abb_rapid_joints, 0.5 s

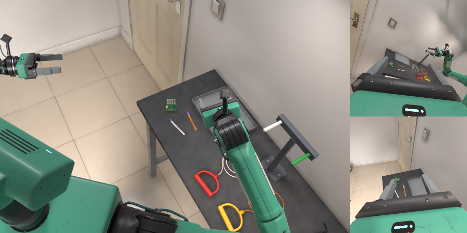R joints 17 62 2 134 -122 64 9, 554 -332 367, 85 31 -44, 44 -87 24, 72. L joints 24 44 -4 119 -78 56 -8, 564 211 375, 43 -90 -10, -80 -43 42, 110. Torso joints 728. Camera -52 -297 1159, 54 8 -84, 21 -98 5
T_ROB_R: MoveAbsJ [17.5,62.2,2.4,134.0,-122.1,64.2,8.7], vmax, fine, tool0;
T_ROB_R: g_MoveTo 72.0;
T_ROB_L: MoveAbsJ [24.0,43.6,-4.1,118.6,-77.7,55.6,-8.2], vmax, fine, tool0;
T_ROB_L: g_MoveTo 110.0;
Set_torso [728.4];

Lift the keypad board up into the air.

T_ROB_R: MoveAbsJ [34.7,47.5,-22.1,125.8,-137.4,77.3,18.6], vmax, fine, tool0;
T_ROB_L: MoveAbsJ [23.8,43.7,-4.0,118.7,-77.6,55.6,-8.3], vmax, fine, tool0;
Set_torso [729.3];
